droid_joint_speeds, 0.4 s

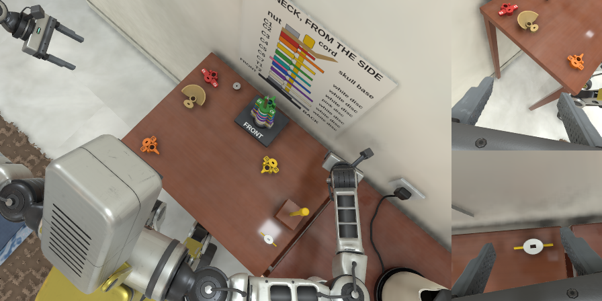R joints 77 72 -96 89 -114 46 39, 531 -449 78, 51 -9 -86, -17 -99 0, 80. L joints 102 80 -100 78 133 -83 101, 443 408 246, 18 -66 -73, -96 -27 0, 80. Torso joints 422. Base. Camera 182 -200 1117, 21 10 -97, 43 -90 0

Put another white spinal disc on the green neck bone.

[-0.04, -0.08, 0.00, -0.05, -0.12, 0.06, 0.29, 0.27, 0.00, 0.00, 0.00, 0.00, 0.00, 0.00, 0.00, 0.28, 0.000, 0.000, 0.000, 0.000]
